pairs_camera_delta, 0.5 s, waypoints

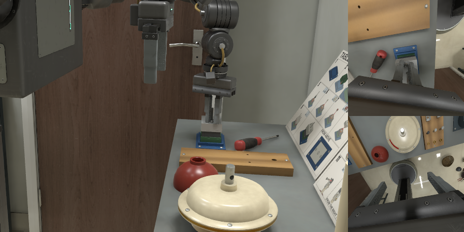R -33 -83 801, -4 96 29, -11 28 -95, 110. L 107 7 1248, -3 96 29, -90 -16 42, 14. Base. Camera 444, 4 -96 -29

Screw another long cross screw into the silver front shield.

R: position x=+0 y=+0 z=+0 | L: position x=+0 y=+0 z=+1 rotation rx=+2.4 ry=-63.1 rz=-18.8 | base forward=+0 left=+0 turn_left=+0.0
